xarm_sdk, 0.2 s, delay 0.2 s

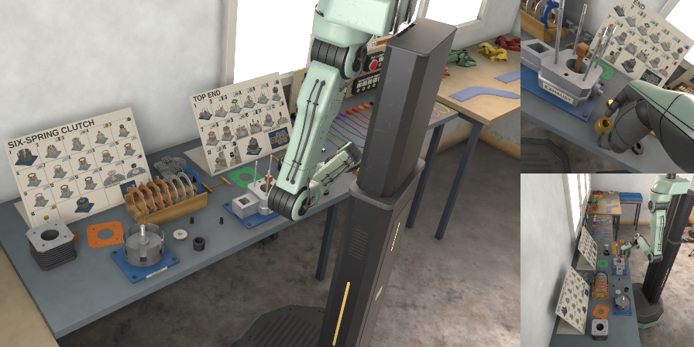R 197 -199 29, 4 10 -99, 94 -34 0, 23, tips 20 27 149, 20 85 150, 8 52 90, -13 48 80. Base. Camera -424 1201 1178, 41 -71 -58, -84 -54 8
arm.set_servo_cartesian([196.5, -198.7, 28.5, 179.9, -6.0, 70.1])
arm.set_gripper_position(169)
arm.move_thumb(19.6, 26.8, 148.5)
arm.move_index(20.0, 85.3, 149.9)
arm.move_middle(8.2, 52.3, 89.8)
arm.move_ring(-13.4, 48.3, 79.8)
base.move(0.0, 0.0, 0.0)

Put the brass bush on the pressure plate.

arm.set_servo_cartesian([196.5, -198.6, 28.6, 179.9, -6.0, 70.1])
arm.set_gripper_position(94)
arm.move_thumb(19.7, 33.9, 148.9)
arm.move_index(20.1, 77.6, 150.0)
arm.move_middle(8.1, 52.5, 90.0)
arm.move_ring(-13.3, 48.7, 79.6)
base.move(0.1, 0.0, 0.0)
